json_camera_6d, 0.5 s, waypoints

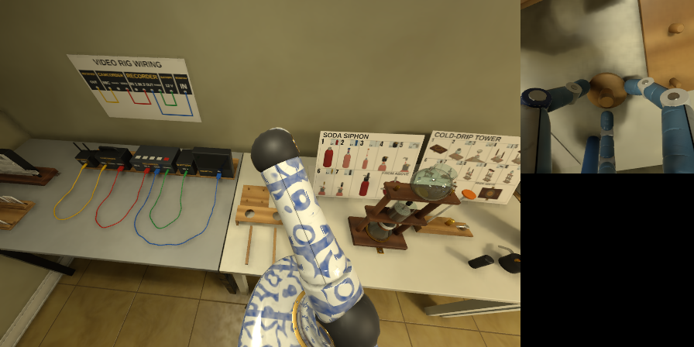R 103 80 903, 0 63 78, -61 -62 50, 48, tips 0 -32 146, 28 16 146, -27 15 146. Base. Camera 1601, 0 -64 -77
{"arm": {"position": [0.103, 0.080, 0.903], "rotation": [-0.795, 0.472, -0.382, -0.607, -0.615, 0.503], "gripper": 0.048, "thumb": [0.000, -0.032, 0.146], "index": [0.028, 0.016, 0.146], "middle": [-0.027, 0.015, 0.146]}, "base": [0.000, 0.000, 0.000]}

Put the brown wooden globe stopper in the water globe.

{"arm": {"position": [0.104, 0.081, 0.904], "rotation": [-0.794, 0.473, -0.382, -0.607, -0.616, 0.501], "gripper": 0.034, "thumb": [0.000, -0.025, 0.147], "index": [0.022, 0.012, 0.146], "middle": [-0.020, 0.012, 0.147]}, "base": [0.000, 0.000, 0.000]}
